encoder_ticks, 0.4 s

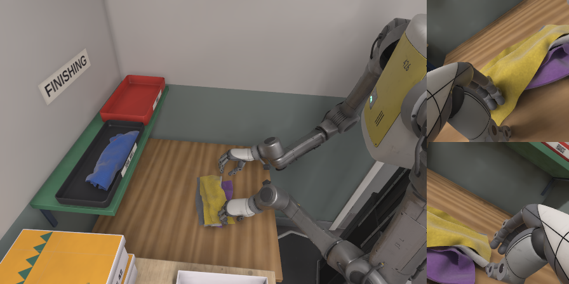R joints 1 20 -49 85 -46 -31 82, 516 -73 64, 35 18 -92, 92 13 37, 22, tips 15 32 134, 25 70 135, 7 70 135, -11 71 131. L joints -6 14 -48 91 -34 -58 78, 433 112 17, 7 -6 -100, -97 -25 -5, 34, tips 14 -24 134, 25 -74 135, 7 -75 135, -11 -73 131. Torso joints 939. Base. Camera 363 647 885, 22 -71 -66, -94 -33 4
2060,2272,1488,3021,1521,1699,2982,22,15,32,134,25,70,135,7,70,135,-11,71,131,1976,2204,1505,3084,1658,1388,2933,34,14,-24,134,25,-74,135,7,-75,135,-11,-73,131,939,0,0,2048

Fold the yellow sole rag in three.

2060,2273,1488,3023,1522,1697,2981,23,16,31,134,25,70,135,7,70,136,-11,70,131,1974,2202,1505,3072,1644,1397,2945,9,15,-37,132,24,-69,134,7,-72,134,-11,-72,131,939,0,0,2048
